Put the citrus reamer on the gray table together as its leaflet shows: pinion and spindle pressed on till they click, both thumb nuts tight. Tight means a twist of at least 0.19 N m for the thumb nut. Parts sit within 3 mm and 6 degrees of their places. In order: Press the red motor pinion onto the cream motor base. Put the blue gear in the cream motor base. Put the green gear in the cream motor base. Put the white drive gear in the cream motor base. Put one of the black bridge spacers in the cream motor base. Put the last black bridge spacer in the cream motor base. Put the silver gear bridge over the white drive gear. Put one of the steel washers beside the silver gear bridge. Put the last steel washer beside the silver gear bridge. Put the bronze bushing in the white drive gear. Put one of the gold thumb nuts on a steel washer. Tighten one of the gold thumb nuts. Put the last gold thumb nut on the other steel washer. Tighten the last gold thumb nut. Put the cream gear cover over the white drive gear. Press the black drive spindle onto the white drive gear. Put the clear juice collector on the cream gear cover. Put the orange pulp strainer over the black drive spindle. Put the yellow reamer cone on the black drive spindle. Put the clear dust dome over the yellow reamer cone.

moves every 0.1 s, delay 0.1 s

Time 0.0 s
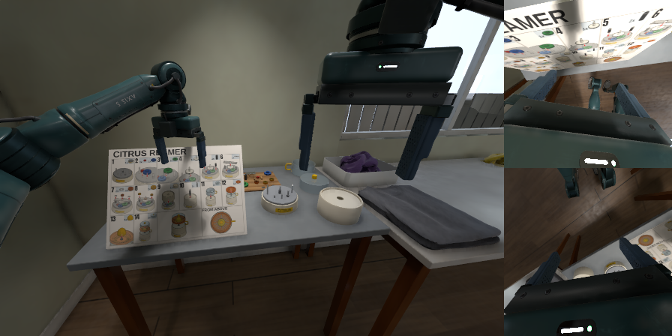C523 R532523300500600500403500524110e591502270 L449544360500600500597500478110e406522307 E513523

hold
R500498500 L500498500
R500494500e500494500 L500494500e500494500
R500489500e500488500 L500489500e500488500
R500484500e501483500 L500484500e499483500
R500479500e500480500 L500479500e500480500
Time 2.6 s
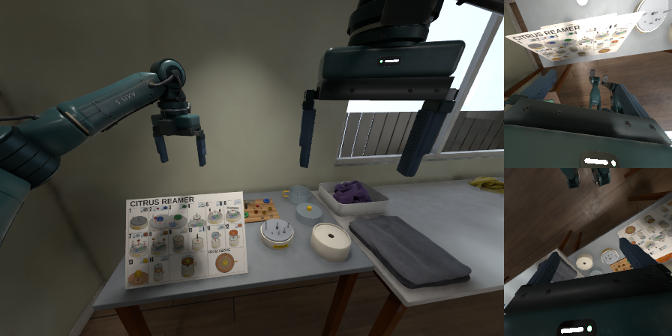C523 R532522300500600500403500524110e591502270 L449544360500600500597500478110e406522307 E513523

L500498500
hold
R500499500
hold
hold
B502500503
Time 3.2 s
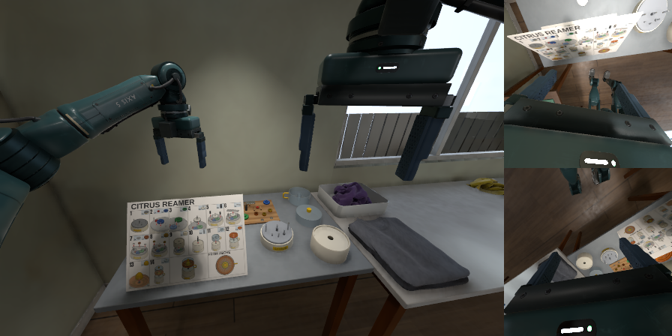C523 R532523300500600500403500524110e591502270 L449544360500600500597500478110e406522307 E513523

B509500511
B520500524
B531501537
B540502548
B547502558
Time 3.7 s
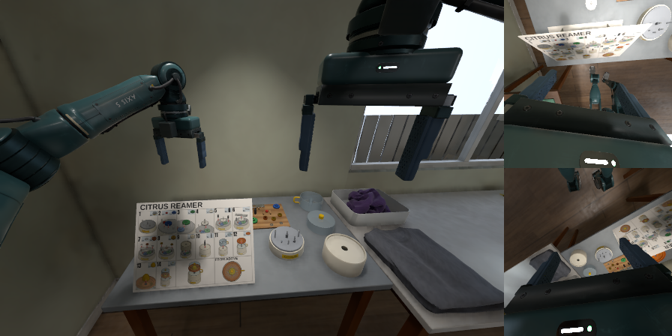C523 R532523300500600500403500524110e591502270 L449544360500600500597500478110e406522307 E513523

B554503566
B559503571
B562504576
B562504577
B562504576
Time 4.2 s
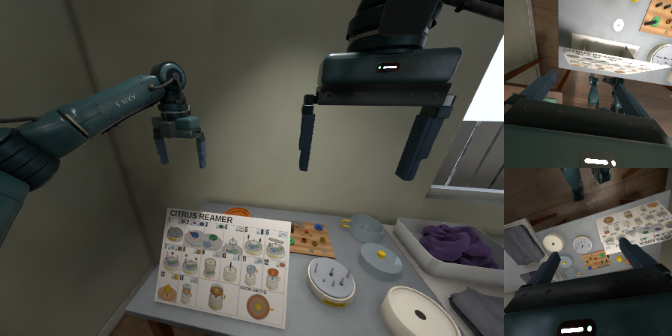C523 R532523300500600500403500524110e591502269 L449544360500600500597500478110e406522307 E513523

B560504574
B556504569
B550503561
B543502552
B533501541
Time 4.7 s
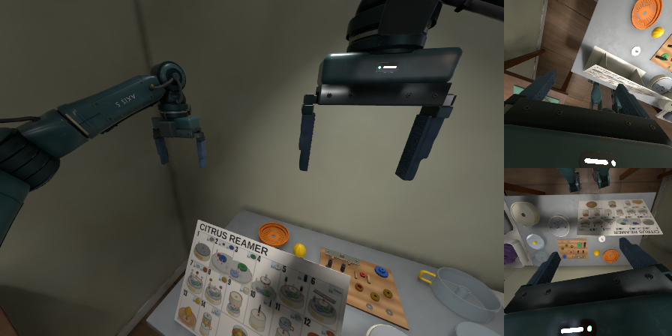C523 R532523300500600500403500524110e591502269 L449544360500600500597500478110e406522307 E513523

B524500530
B513500517
hold
hold
hold
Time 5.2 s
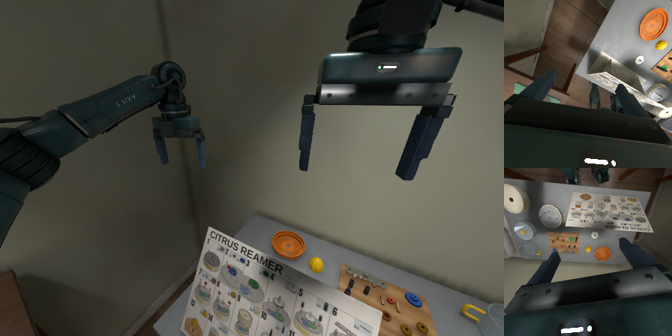C523 R532523300500600500403500524110e591502270 L449544360500600500597500478110e406522307 E513523

hold
hold
hold
hold
hold
E487506
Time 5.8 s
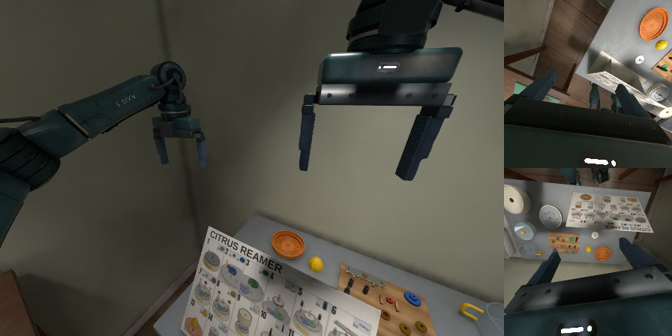C523 R532523300500600500403500524110e591502270 L449544360500600500597500478110e406522307 E513523

E461517
E427533
E395547
E372558
E362562
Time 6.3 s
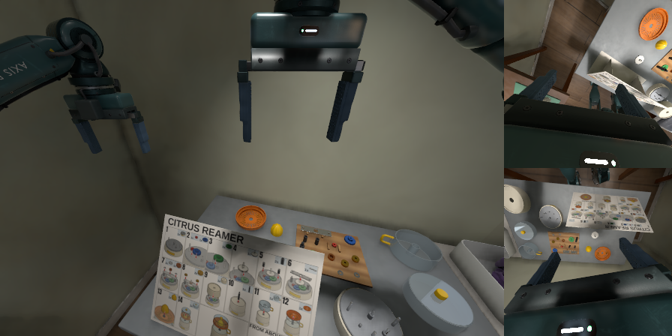C533 R500518308500600500401500485110e567498303 L401540332500600500599500517110e382517267 E491533

E368559
E389549
E421535
hold
hold
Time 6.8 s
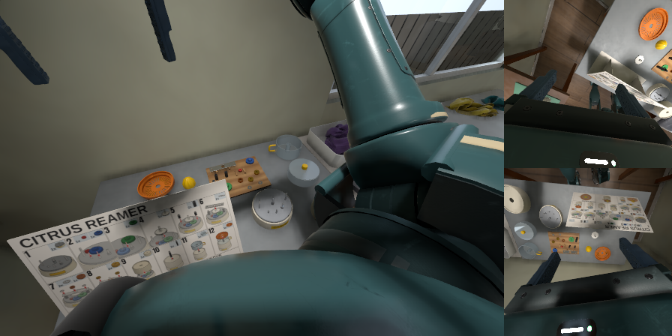C547 R457513300500600500424500435110e516492331 L360534268500600500575500566110e378512202 E459547

hold
hold
hold
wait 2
R501499503500502500500
R502500508500505500460e508496500
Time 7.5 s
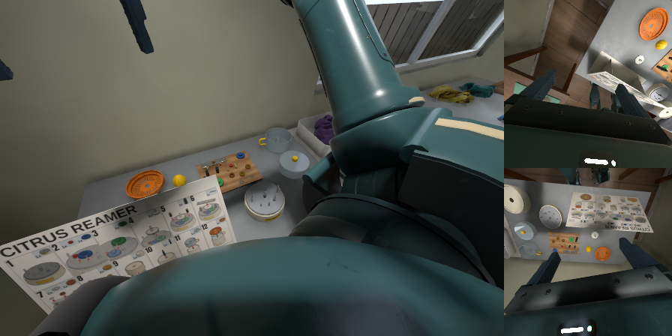C547 R455513300500600500425500434110e514492331 L360534265500600500573500568110e379512200 E458548

R503507514500509500460e516495502
R504516518500512500460e520497504
R504524523500516500460e524498505
R505529526500518500460e523503508
R506532527500518500460e520510511
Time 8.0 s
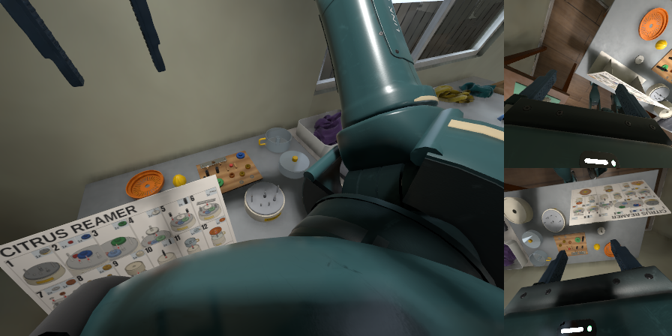C547 R458522310500600500411500455072e525491334 L360534265500600500573500568110e379512200 E458548

R505535527500518500460e517515513
R505536527500518500466e516517513
R505536527500518500500e515517512
R506536527500518500500e515517511
R506538527500518500500e514517510
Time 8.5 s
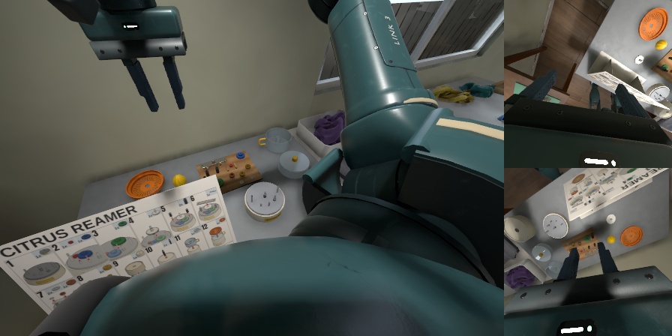C547 R461542325500600500401500487028e533500340 L360534265500600500573500568110e379512200 E458548

R505538527500518501500
R505538527500517500500
R505539527500518500500
R505540527500518500500
R506541527501518500500
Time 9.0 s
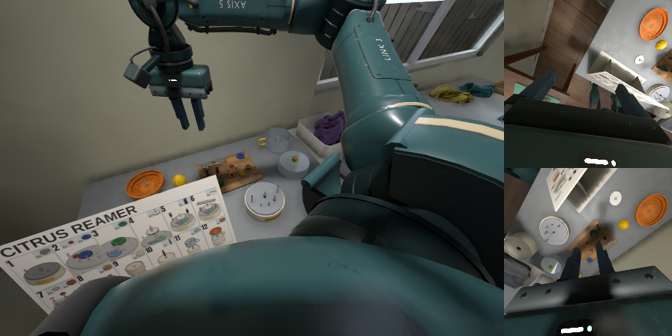C547 R464563339500600499402501520029e538510345 L360534265500600500573500568110e379512200 E458548

R505541527501518500500
R505541527500518501500
R505542527500518501500
R505542527500518500500
R505542527500517500500
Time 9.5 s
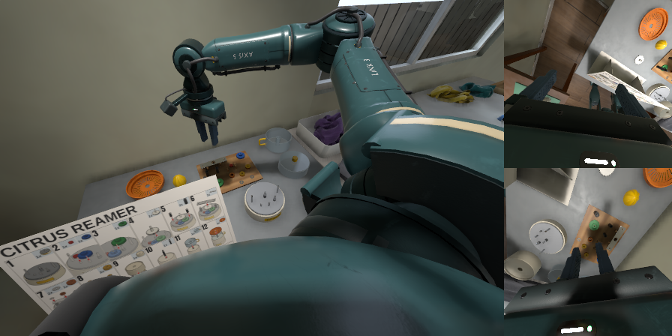C547 R467586354500600500414500552029e541520348 L360534265500600500573500568110e379512200 E458548

R505544527500518500500
R505544526500518500500
R505545526501517500500
R505545526501517501500
R504545525500517501500e492519501
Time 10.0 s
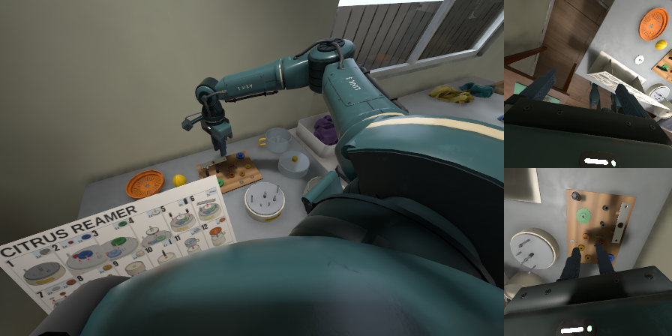C547 R470610368500600500436500576029e539531349 L360534265500600500573500568110e379512200 E458548

R504545524500516500500e487519501
R504543521500514500500e486521500
R503539518500512501500
R502530513501508501500
R501520507501505500500
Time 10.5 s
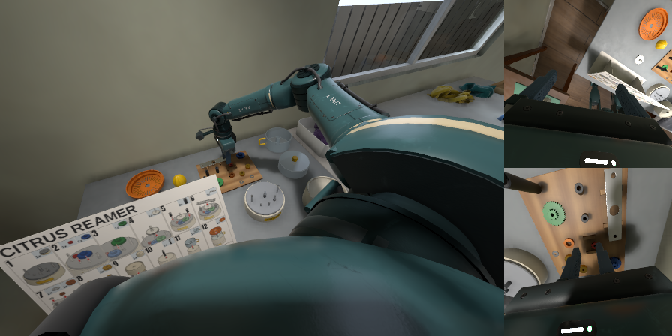C547 R472631378500600500455500590029e532542349 L360534265500600500573500568110e379512200 E458548

R500510503
hold
R500500500
hold
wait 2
R503502503
